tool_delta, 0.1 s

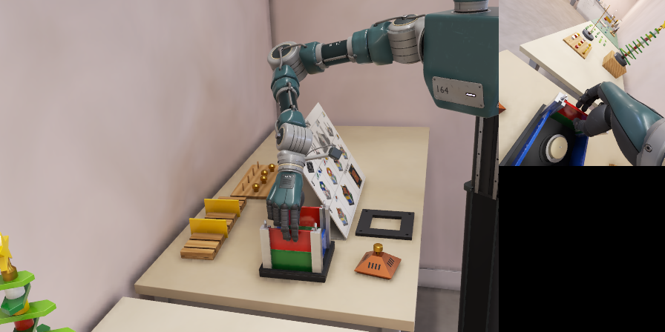R 50 595 1081, -3 100 -6, -29 -7 -95, 20, tips 15 29 124, 23 64 126, 6 65 125, -10 40 66, -21 39 60. Base. Camera 714, -3 36 93, 100 9 0

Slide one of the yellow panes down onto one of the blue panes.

R500501476500500500494t500504499i500498499m500497499r500500500l500500500 B500500500
